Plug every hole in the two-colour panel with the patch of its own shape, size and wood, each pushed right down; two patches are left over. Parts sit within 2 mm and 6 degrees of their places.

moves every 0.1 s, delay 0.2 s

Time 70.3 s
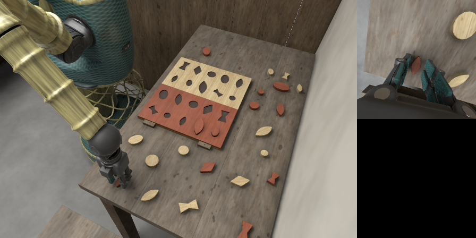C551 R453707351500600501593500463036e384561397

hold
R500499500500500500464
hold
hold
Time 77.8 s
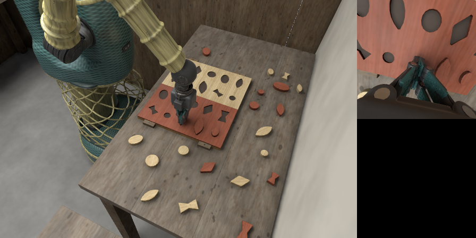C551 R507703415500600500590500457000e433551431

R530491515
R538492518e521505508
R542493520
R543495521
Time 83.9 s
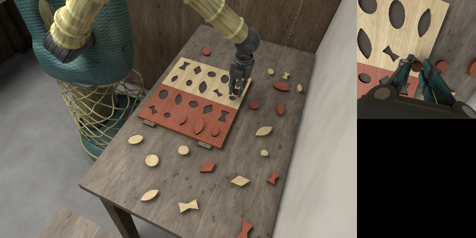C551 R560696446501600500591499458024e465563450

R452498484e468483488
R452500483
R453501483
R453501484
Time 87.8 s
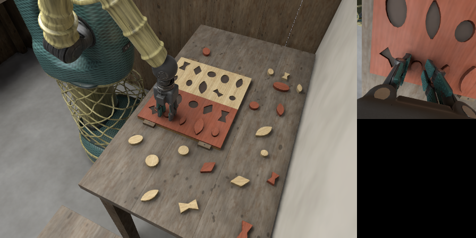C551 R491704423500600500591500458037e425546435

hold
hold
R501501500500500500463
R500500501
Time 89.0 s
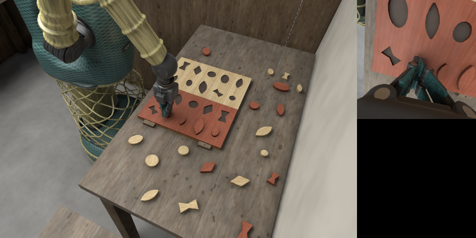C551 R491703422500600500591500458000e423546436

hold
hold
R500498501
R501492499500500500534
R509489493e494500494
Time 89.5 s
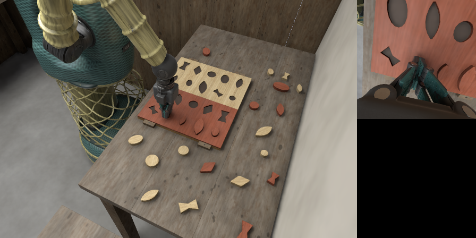C551 R491703422500600500591500458000e424546436

R519489487500501499500
R529492479500503500500
R536493473500503500500
R540494471500502499500e517514483
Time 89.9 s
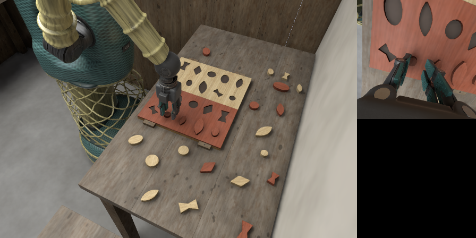C551 R495699420501600500591499458040e423546434

R541495469500503499500e518515482
R541496468499503499500e522516484
R542497469499503499500
R542498470499503499500
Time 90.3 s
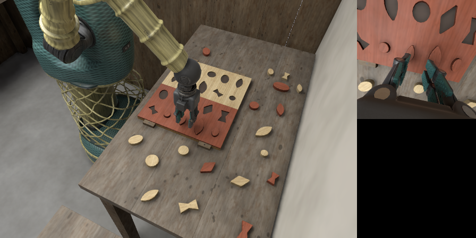C551 R512697407501600500589499454040e431552427

R543499469499503498500e525520486
R543500469499502498500e524523484
R542500468500502499500e525524485
R542501469500503499500e527525487
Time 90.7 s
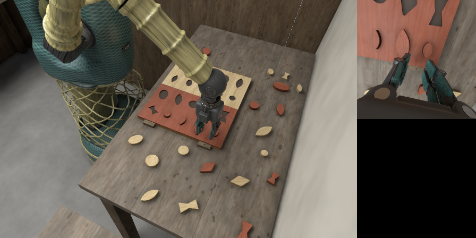C551 R531696393502600499586498450040e442560421

R543501469499503498500e527527488
R542502469499503498500e527529489
R542503469499503499500e528531489
R543504469499503499500
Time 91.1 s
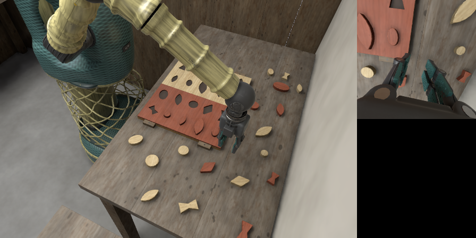C551 R550696379503600499584497446040e454572414

R542506469499503498500
R539507471499502498500
R536507473499502498500
R530508478499503499500
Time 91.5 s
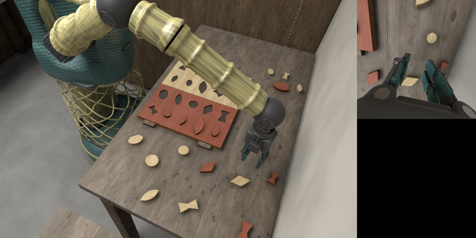C551 R569698365504600499582496442040e467588410

R522508484499503499500
R514506490
R508504495499501499500
R504502498
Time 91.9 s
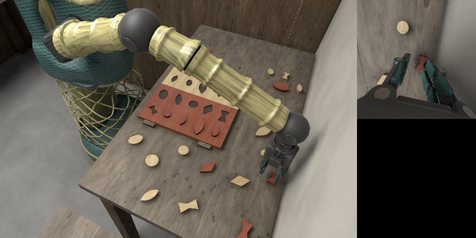C551 R582701355504600499579496439040e478604408

hold
hold
hold
hold
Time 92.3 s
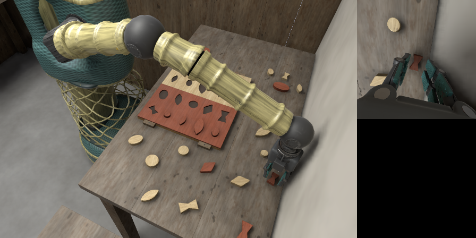C551 R584703354505600498579495439040e480607407

R500504501
R500508501499499500500e499503497
R500511500
R500510500
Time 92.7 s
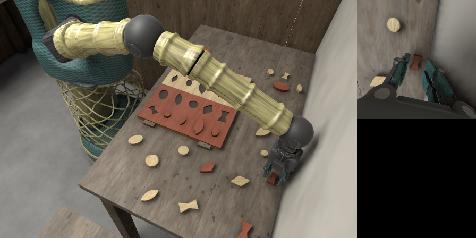C551 R584703354505600498579494439040e480607408

R500507500
R500504501
hold
hold
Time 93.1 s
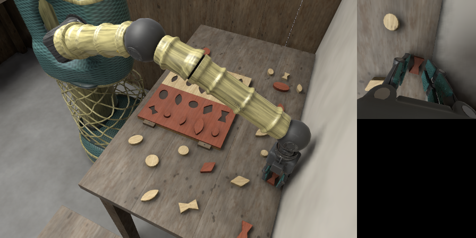C551 R584707354505600497579494439040e480609406

R500500500500500500460
hold
hold
hold
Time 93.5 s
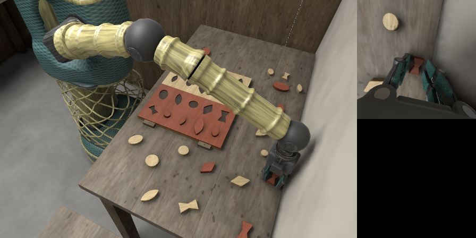C551 R584708354505600497579494439038e480609406

hold
R500500501
R500501501
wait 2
R500493500
R498485501
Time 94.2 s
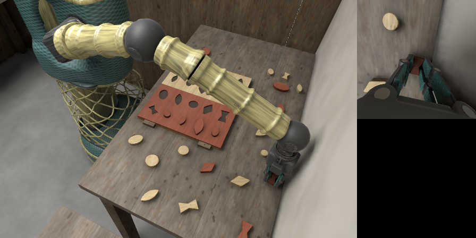C551 R584708354505600497579494439025e480609406

R491482507500497500500
R481485514500494500500
R471486520500491500500
R464486525500489500500
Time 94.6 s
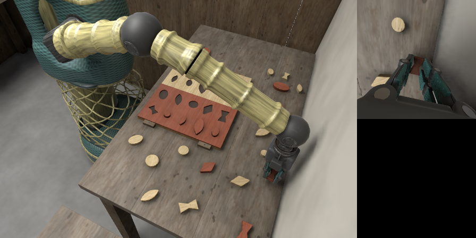C551 R582703356506600497581494442025e478605407

R459488529501488500500e463458501
R456490531501488501500e461462500
R455493531501488501500e462465501
R456494532500488501500e464468503
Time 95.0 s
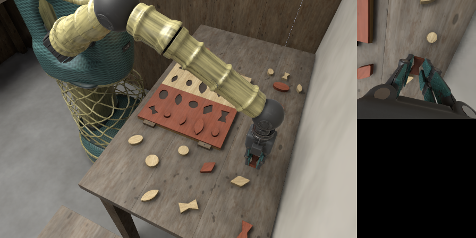C551 R565698367507600498590493456025e464586408

R456495532500488501500
R455496532501488501500
R456497531501488501500
R456498531500488501500e465479502
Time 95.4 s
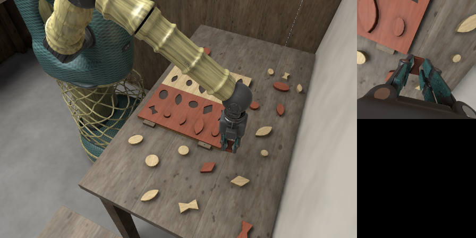C551 R546695380507600499596493473025e448571410

R456498531500488501500
R455499531501488501500
R455500531501488501500
R456500531500488501500e467486504
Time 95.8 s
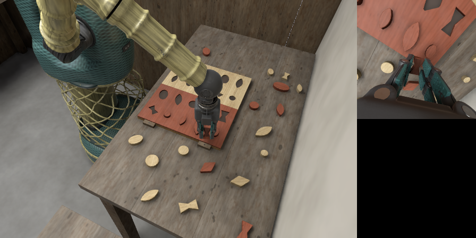C551 R526694394507600500599493491025e432561412

R456501531500488501500e466488503
R456502531501488501500e468489504
R455503531501488501500e469490505
R457504530500488501500e471491505
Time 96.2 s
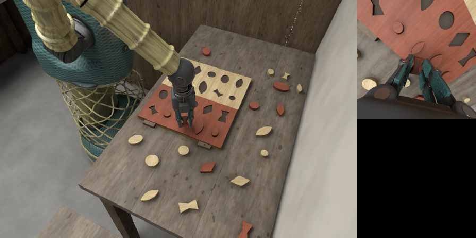C551 R506695408507600501599493510025e417554414

R459505529500488501500e474493504
R463506526500488501500e477495503
R469507522500489501500e482497501
R477506517501490500500e487499499
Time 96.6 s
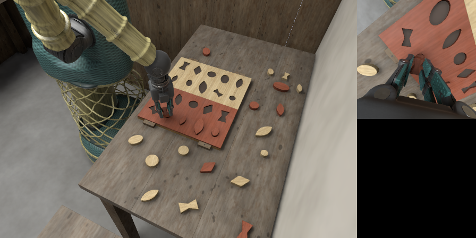C551 R487697421506600502596494528025e404550417

R485505511501492500500e492500497
R491503506500495501500e496501497
R497502502e499501498
R500501501500499500500e500501499
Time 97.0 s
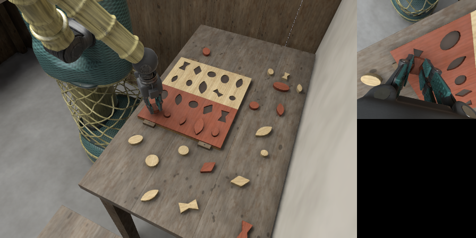C551 R478699427506600504591493541025e398549417

hold
hold
hold
R499501503
R498503506500499500500
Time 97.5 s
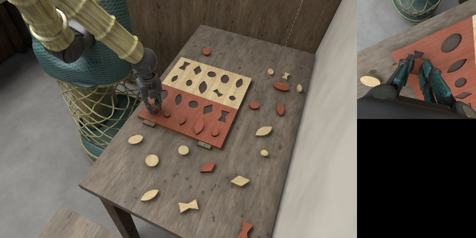C551 R477700427505600504591494542025e398549417

R498505506
R499506504500499500500
R499507502
R500507501
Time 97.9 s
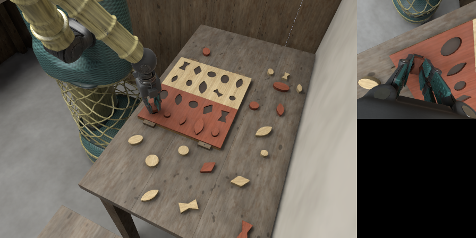C551 R476701429505600504590494543025e399549418

R501506500500497500500
R500505500500496500500
R500505500500501500500
R500506501500506500500
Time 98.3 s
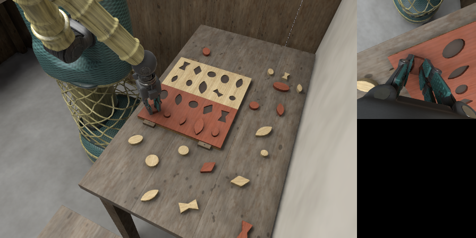C551 R476703430505600504589494545025e402549418

R500505500501503501500
R501502500501498500511
R500500500500498499500
hold
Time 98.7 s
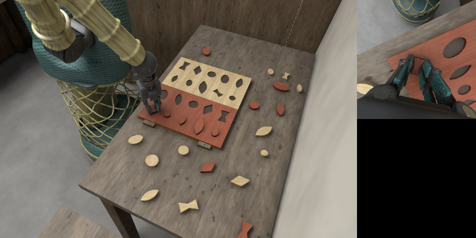C551 R476704430504600504591494542025e404549418

hold
R501499500
R500493500499499501500
R500487500498499503500e491497502
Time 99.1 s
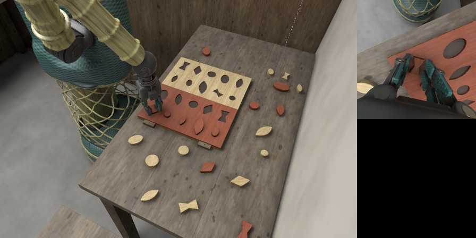C551 R476704430505600504590494543036e403549418

R500489502498500504500e497497504
R500496502498500503500e505497507
Re506498505
hold
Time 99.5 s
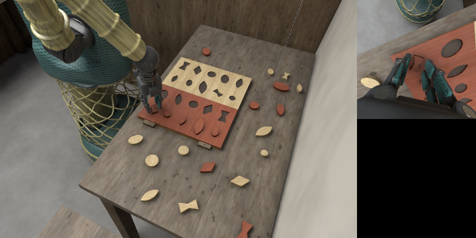C551 R476700430501600501590499544036e402548420

hold
R500500500500500500464
hold
hold
